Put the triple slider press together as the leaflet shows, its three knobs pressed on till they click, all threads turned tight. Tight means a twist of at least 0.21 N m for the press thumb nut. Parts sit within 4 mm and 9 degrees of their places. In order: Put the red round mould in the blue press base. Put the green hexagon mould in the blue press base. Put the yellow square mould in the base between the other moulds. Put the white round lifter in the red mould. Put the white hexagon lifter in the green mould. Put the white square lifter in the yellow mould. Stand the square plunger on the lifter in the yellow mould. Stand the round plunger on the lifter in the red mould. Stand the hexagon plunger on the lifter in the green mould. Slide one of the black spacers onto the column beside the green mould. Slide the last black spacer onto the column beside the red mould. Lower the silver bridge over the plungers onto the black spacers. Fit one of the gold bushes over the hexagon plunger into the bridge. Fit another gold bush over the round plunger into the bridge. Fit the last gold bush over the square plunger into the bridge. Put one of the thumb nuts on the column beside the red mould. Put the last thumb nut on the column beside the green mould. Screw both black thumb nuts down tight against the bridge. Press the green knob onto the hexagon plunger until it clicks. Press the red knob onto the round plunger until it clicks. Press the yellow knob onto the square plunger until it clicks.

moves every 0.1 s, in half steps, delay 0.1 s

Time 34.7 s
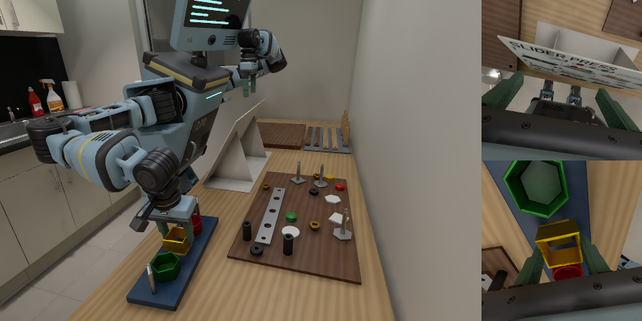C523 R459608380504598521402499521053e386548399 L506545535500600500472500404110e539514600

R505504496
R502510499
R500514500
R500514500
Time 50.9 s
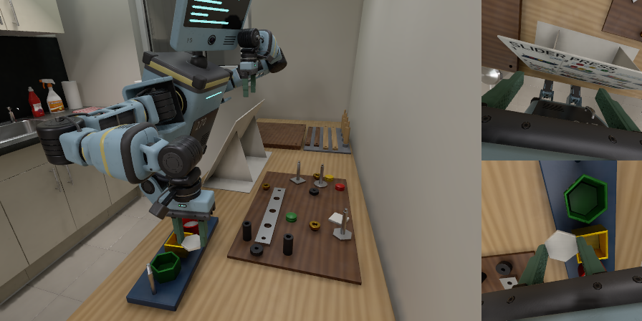C523 R468603370501600501402500519045e396547394 L506545535500600500472500404110e539514600

R439508460
R462506474
R482504489
R495500497
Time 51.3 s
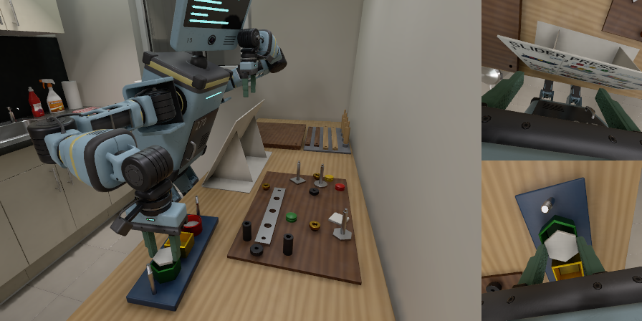C523 R456605362500600502402500521045e388548398 L506545535500600500472500404110e539514600

hold
hold
R505500493497500500500
R508502488
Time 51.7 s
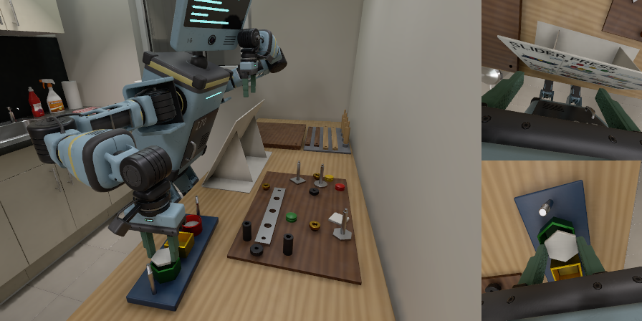C523 R456605362500600502402500521045e387548398 L506545535500600500472500404110e539514600

R505504490497500500500
R500506497
R498506501
R500506500
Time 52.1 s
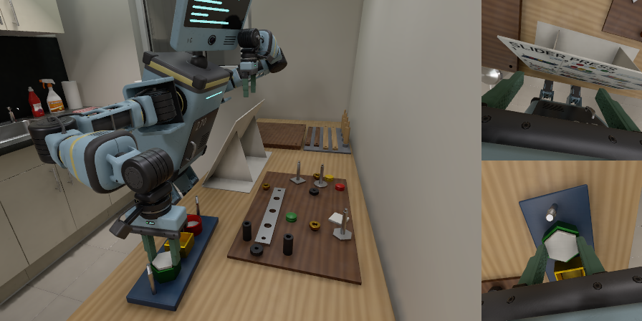C523 R456606360500600500402500521045e388547398 L506545535500600500472500404110e539514600

hold
R500502500
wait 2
R500502500500500500510
R500502500500500500509
hold
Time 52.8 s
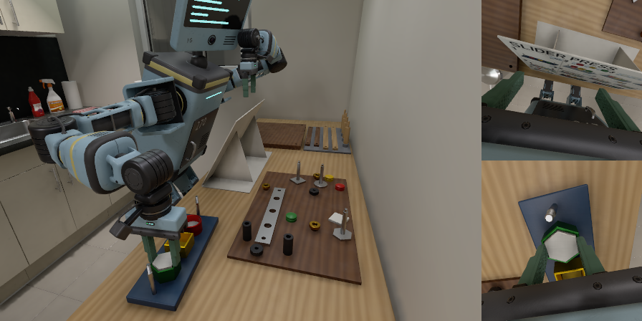C523 R457606360501600500402501521046e388547398 L506545535500600500472500404110e539514600

hold
R504494502
R510482505e505506496
R533470514500502500506e519504492
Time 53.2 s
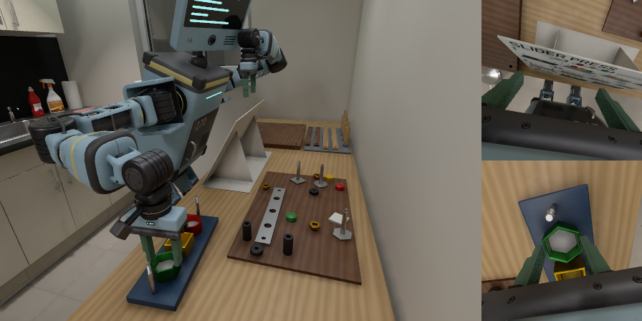C523 R457606360500600500402500521054e388547398 L506545535500600500472500404110e539514600

R563468528500506500500
R587472536500508500500
R595478540500510500500
R597484543500512500500
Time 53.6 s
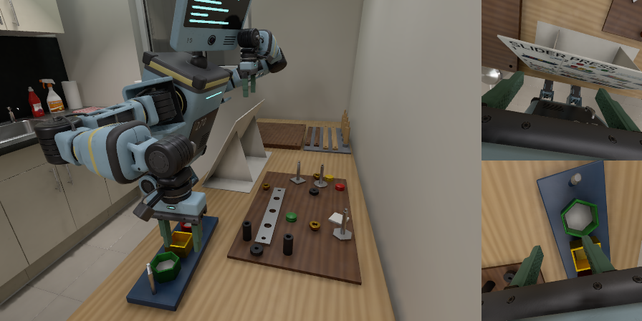C523 R469599366501600500403501524060e396546394 L506545535500600500472500404110e539514600

R597486543500514500500
R599488542500516500500
R599490542499516498500
R599492542499514498500
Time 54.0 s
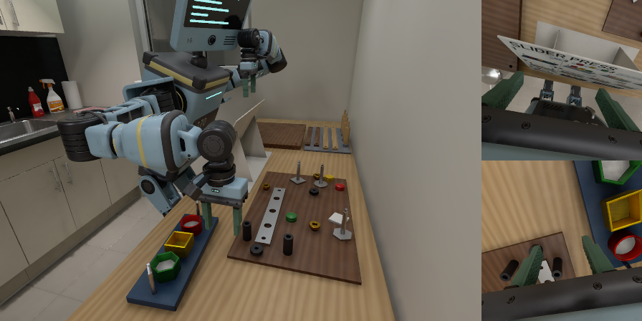C523 R491596375500600500406500534060e414543389 L506545535500600500472500404110e539514600

R598494540502514499500e590480497
R599494542502514499500
R599494542499516498500
R597498543499516498500
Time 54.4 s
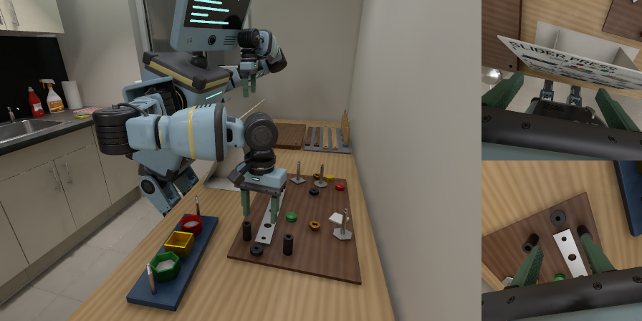C523 R513594385500600501411500545060e435539388 L506545534500600500472500404110e539514600

R599496542499514498500
R599496542499514498500
R599500542500516500500
R599500542500516500500
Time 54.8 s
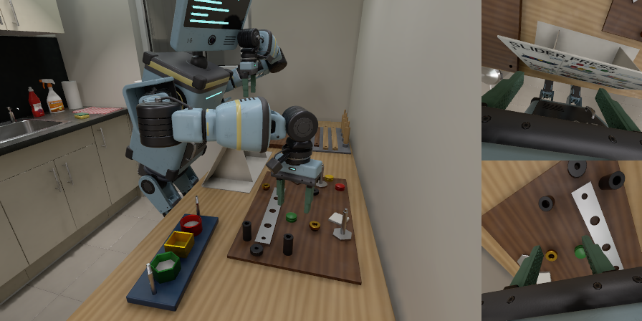C523 R534594395500600500416500555060e456538393 L506545535500600500472500404110e539514600

R600500543499514498500
R599502542499512498500
R599504539499510498500
R584520533499508498500
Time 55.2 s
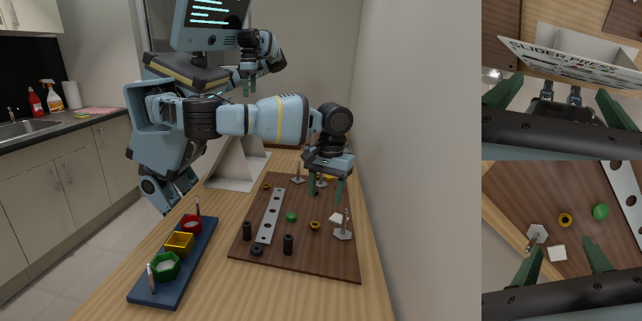C523 R556594404500600501423500564060e479538406 L506545535500600500472500404110e539514600

R554546523
R526558509
R508550501499500498500
R502532499
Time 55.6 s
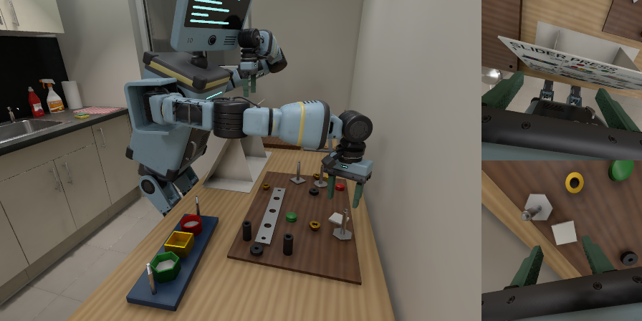C523 R569603410500600501426500567060e492543419 L506545535500600500472500404110e539514600

hold
hold
hold
hold
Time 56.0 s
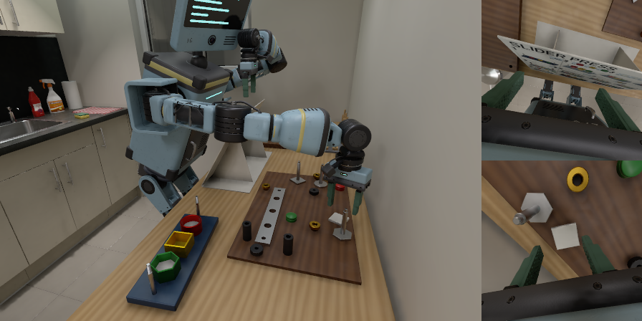C523 R569607410500600500426500567060e492545419 L506545535500600500472500404110e539514600

hold
R497504505503500500500
R495510512
R495516510503500500500
R498520504
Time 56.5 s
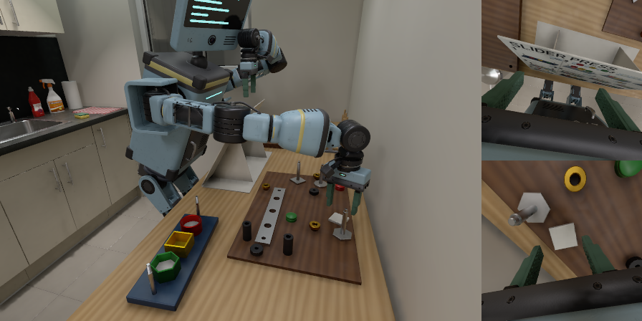C523 R569608411500600501426499567060e492546418 L506545535500600500472500404110e539514600

R500524500
R500526500
R500524500
R500520500
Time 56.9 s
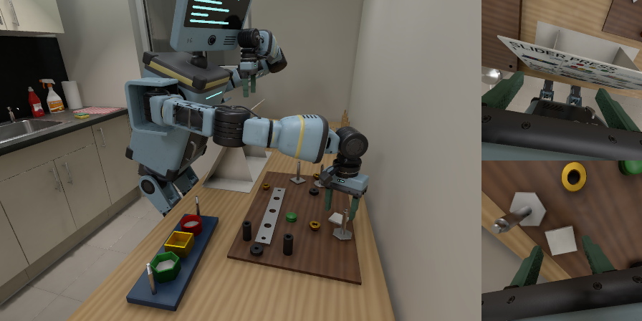C523 R569613412500600502426499567060e492548419 L506545535500600500472500404110e539514600

R500516500
R502512499
R502506499
hold
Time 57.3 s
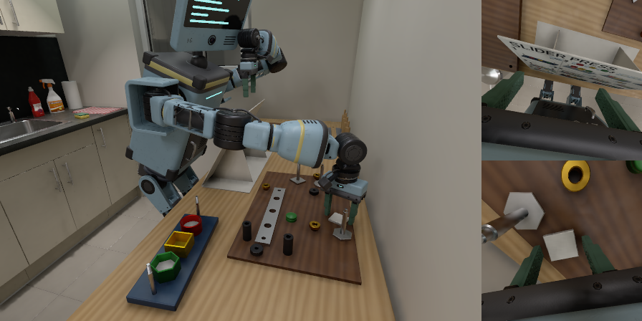C523 R569617412500600502426499567060e492550419 L506545535500600500472500404110e539514600

hold
R500500500500500500479
hold
hold
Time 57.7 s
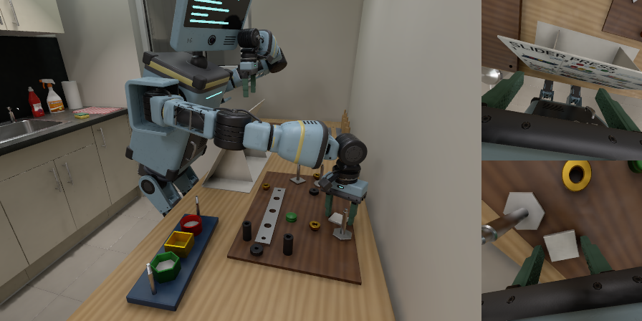C523 R569617412500600502426499567049e492550420 L506545535500600500472500404110e539514600

hold
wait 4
R500486500
R497470500
R480454496e475464468
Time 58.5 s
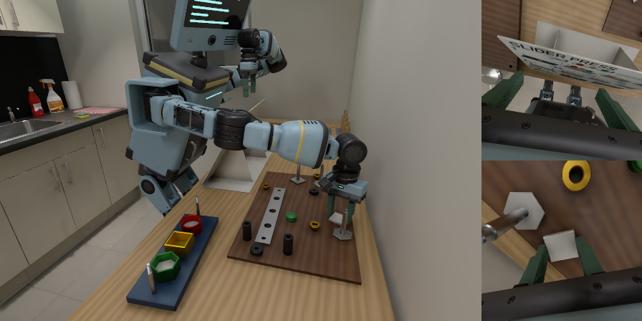C523 R569616412500600502426499567043e492550419 L506545535500600500472500404110e539514600

R457450490e454460447
R429458482500494500500
R408474476503490500500
R398486474503488500500
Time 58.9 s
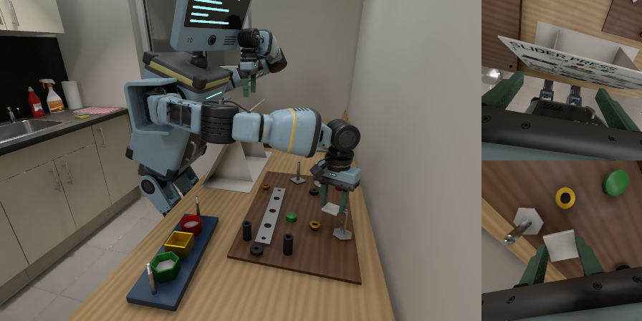C523 R560606409501600501425500566043e482542408 L506545535500600500472500404110e539514600

R398490474501486502500
R397492472501484502500
R397494472501484502500
R397496472501484502500
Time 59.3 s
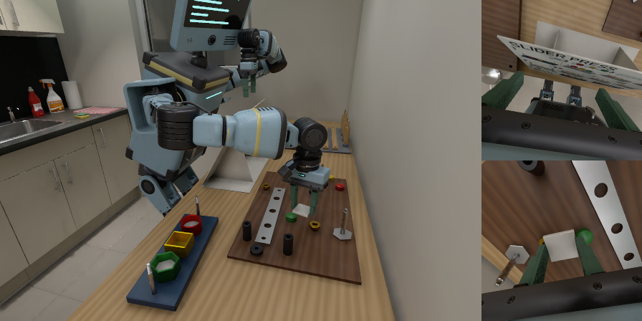C523 R538603403501600502418500557043e460541395 L506545535500600500472500404110e539514600

R397498472501484502500
R397498472501484502500
R397498472501484502500
R400500472500484500500
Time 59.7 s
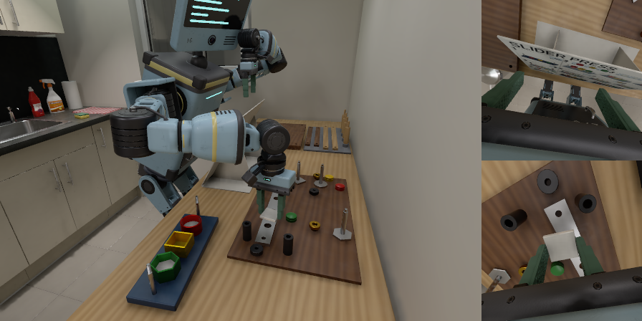C523 R515602396501600502412500547043e437542389 L506545535500600500472500404110e539514600

R400502472500484500500
R400502472501484502500
R397502472501484502500
R397504472500484500500
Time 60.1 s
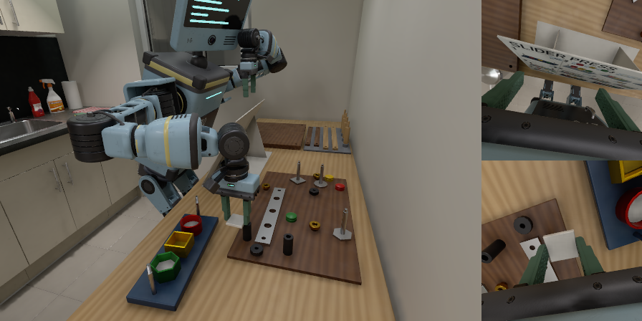C523 R493602390501600502407500536043e414544389 L506545535500600500472500404110e539514600

R400504472500484500500e404516529 Le501500502
R403506473501488502500e414520534
R411508476501490502500
R429510482498492501500
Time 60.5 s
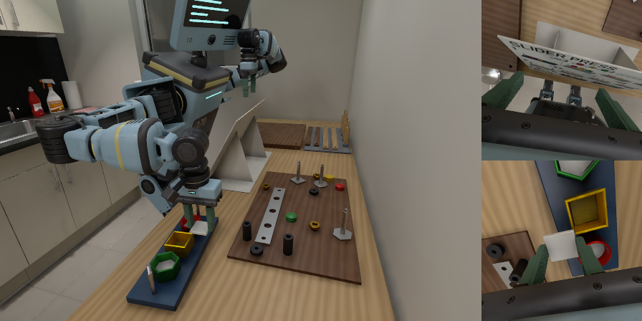C523 R470603383501600502403501525043e393547395 L506545535500600500472500404110e539514600

R458508488498496501500
R481504493
hold
hold
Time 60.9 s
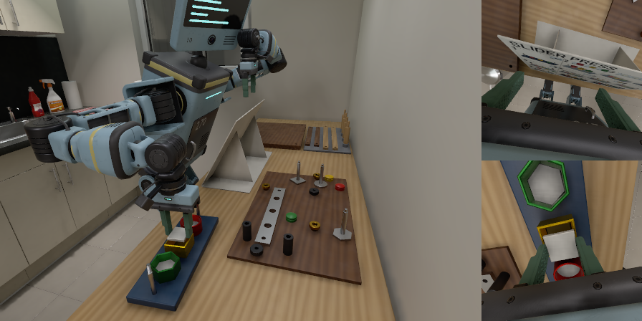C523 R459605380500600502402500521043e384548400 L506545535500600500472500404110e539514600

R500500500
hold
R502500493499500498500
R501500486497498500500
R501504489
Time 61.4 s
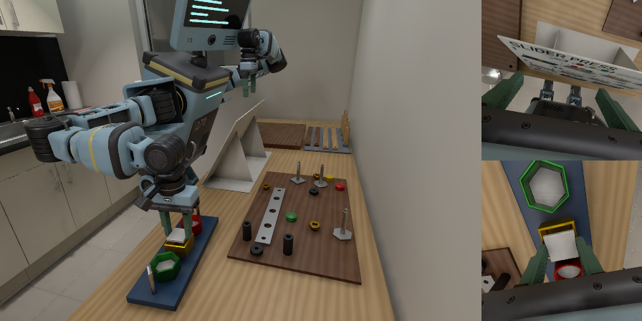C523 R460605379501600501402500521043e384548400 L506545535500600500472500404110e539514600

R500506497
R500508500
R501508502
hold
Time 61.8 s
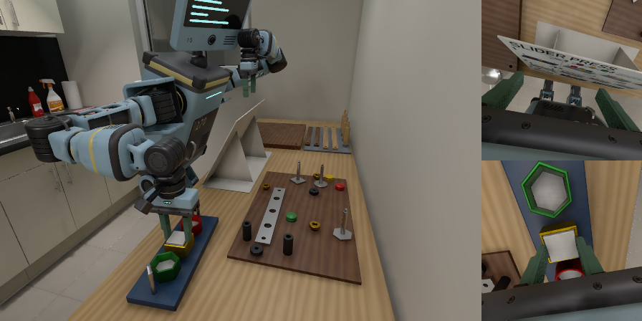C523 R460606378500600500402500520043e385547400 L506545535500600500472500404110e539514600

hold
hold
R500502500500500500510
R500502500500500500509
hold
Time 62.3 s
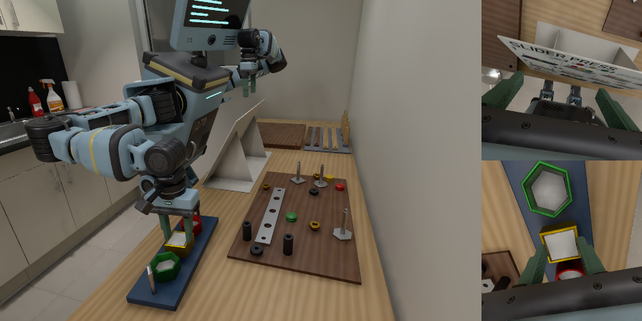C523 R460606378500600500402500520053e385547400 L506545535500600500472500404110e539514600

hold
R501494502
R505480506
R521468521500500500476
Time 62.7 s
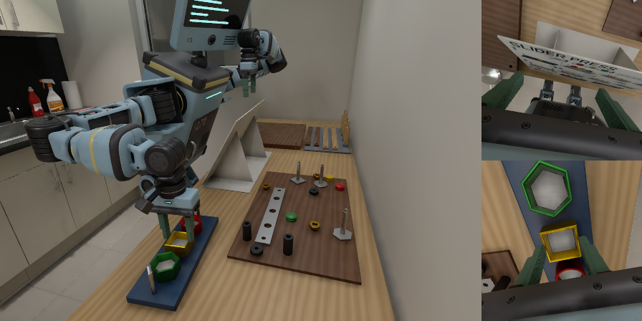C523 R460605379500600500402500520052e385547400 L506545535500600500472500404110e539514600

R545462543500502500500e530502482
R562466560e546500477
R570472569e557492472
R572478572e567488471
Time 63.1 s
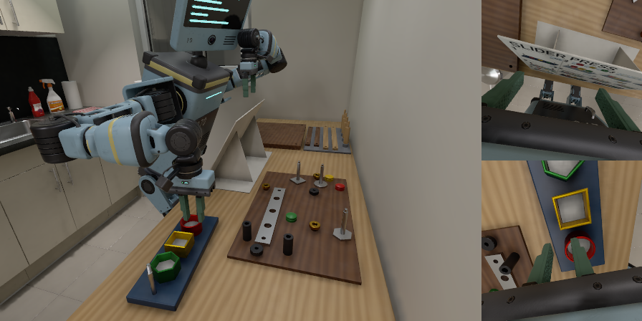C523 R470598389500600500402500521028e391547396 L506545535500600500472500404110e539514600

R572482572500502500500
R574486574
R574488574502502499500
R574488574
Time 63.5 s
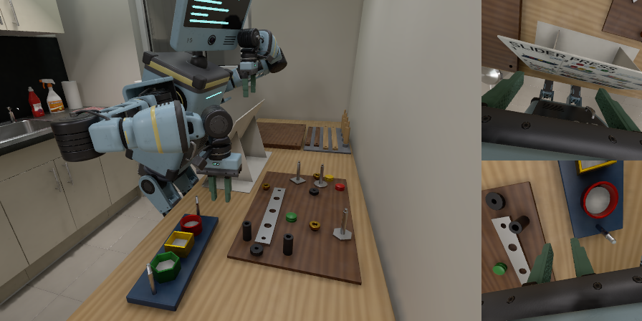C523 R486594406500600500402500522028e408544390 L506545535500600500472500404110e539514600

R574490574
R574492574500502500500
R574492574e603480504
R574494574e601482511
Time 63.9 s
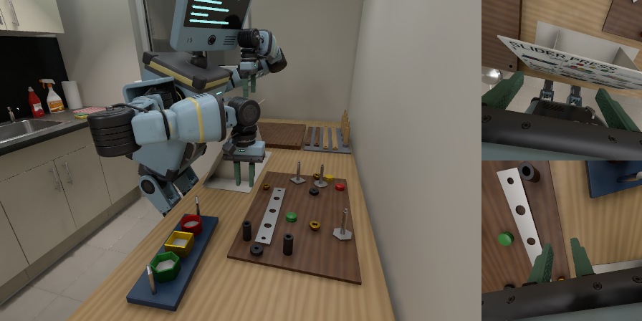C523 R502592422500600500403500523028e430541388 L506545535500600500472500404110e539514600

R572494572500502497500e602482521
R575496572
R575496572
R574498574500502500500
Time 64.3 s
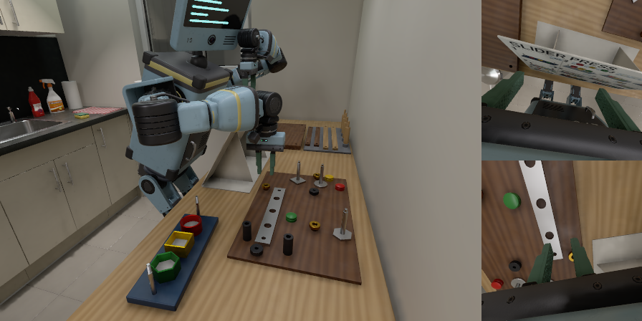C523 R519591439501600500403501525028e452537392 L506545535500600500472500404110e539514600

R574498574
R574498574e591492554
R574500571e585492559
R574502571500502497500e576492561
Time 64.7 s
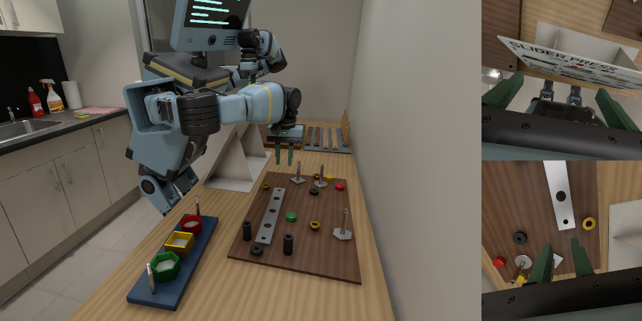C523 R535590455500600500403500525028e474535403 L506545535500600500472500404110e540514600

R570502569
R558506558
R539506540
R521506521
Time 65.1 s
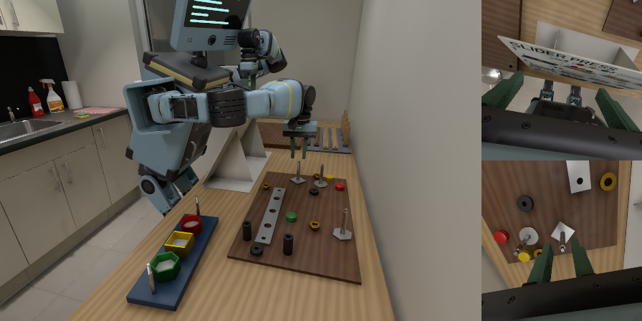C523 R549591470500600500404500526028e489535416 L506545535500600500472500404110e539514600

R509502508
R503500500500500500500
hold
hold
